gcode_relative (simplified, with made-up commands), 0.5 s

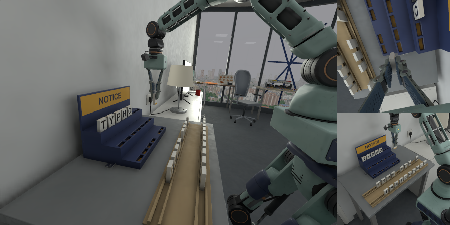R 603 -159 188, -2 0 -100, 100 -2 -2, 11. Base. Camera 392 544 312, 18 -94 -28, -98 -21 6

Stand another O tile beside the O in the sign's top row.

G91 G1 X83.1 Y47.9 Z13.5 A0.0 B0.0 C0.0 S0.0
